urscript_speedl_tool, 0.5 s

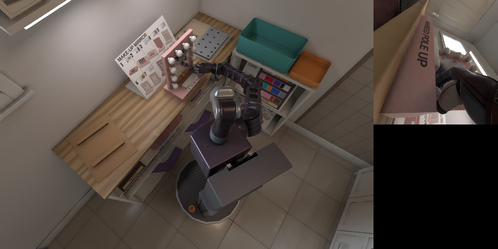R 11 946 860, -77 23 60, -63 -45 -64, 27, tips 13 18 105, 20 57 105, 6 58 105, -8 35 47, -18 35 43. Base. Camera 1817, -3 90 43, 100 4 0

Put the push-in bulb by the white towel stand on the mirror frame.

speedl(in_tool([-0.002, 0.001, 0.006, 0.00, 0.00, 0.00]), a=5)
rq_move(127)
set_thumb([-0.002, -0.041, 0.006])
set_index([0.001, 0.030, 0.003])
set_middle([0.000, 0.027, 0.005])
set_ring([0.000, -0.001, 0.003])
set_little([0.000, 0.000, 0.002])
set_base([0.000, 0.000, 0.000])
